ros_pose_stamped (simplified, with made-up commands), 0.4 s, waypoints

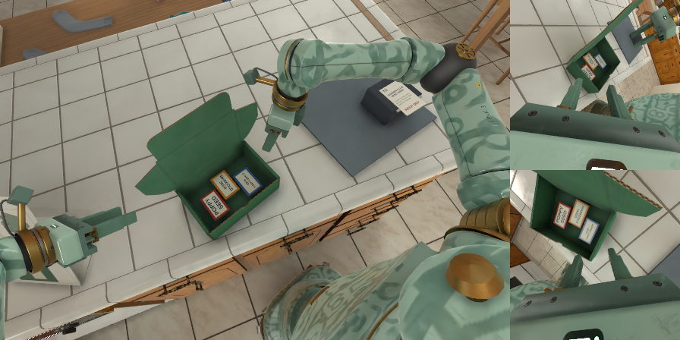R 482 -136 1108, 8 30 -95, 61 -77 -20, 47. L 516 217 1161, 6 -77 -64, -78 -44 45, 45. Base. Camera 230 85 1648, 35 -24 -91, -64 -77 -5
right_pose: {position: {x: 0.4825, y: -0.1361, z: 1.1082}, orientation: {x: -0.937, y: -0.311, z: -0.087, w: 0.133}}
right_gripper: {position: 0.0472}
left_pose: {position: {x: 0.5158, y: 0.2167, z: 1.1609}, orientation: {x: 0.821, y: -0.379, z: 0.208, w: 0.372}}
left_gripper: {position: 0.0452}
base: {forward: 0.0000, left: 0.0000, turn_left: 0.000}

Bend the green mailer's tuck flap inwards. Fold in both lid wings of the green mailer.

right_pose: {position: {x: 0.5418, y: -0.1886, z: 1.1491}, orientation: {x: -0.742, y: -0.596, z: -0.211, w: 0.225}}
left_pose: {position: {x: 0.5601, y: 0.1653, z: 1.1949}, orientation: {x: 0.600, y: -0.538, z: 0.388, w: 0.447}}
base: {forward: -0.0001, left: 0.0001, turn_left: 0.000}
